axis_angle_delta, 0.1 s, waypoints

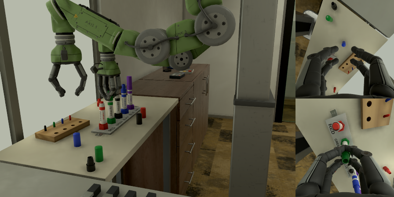R 432 -32 123, 0 0 -100, 96 -27 0, 0, tips 18 -3 146, 18 3 145, -18 8 148, -18 0 143. L 444 220 203, 0 0 -100, 87 50 0, 31, tips 19 23 147, 18 -24 146, -18 -24 146, -18 24 147. Base. Camera -81 947 398, 32 -91 -25, -94 -33 -2

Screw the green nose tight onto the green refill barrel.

right position: 0.0 -0.1 0.0; rotation: 0.05 -0.01 1.00 1.1; gripper: 0.0; thumb: 0.0 1.0 -0.7; index: 0.0 -1.6 -1.1; middle: 0.0 -2.1 -1.4; ring: 0.0 1.2 -0.9
left position: 0.1 -0.1 0.0; rotation: 0.10 0.02 -1.00 0.5; gripper: 3.2; thumb: 0.0 0.0 0.0; index: 0.0 -0.1 0.0; middle: 0.0 0.0 0.0; ring: 0.0 0.0 0.0
base: 0.0 0.0 0.0
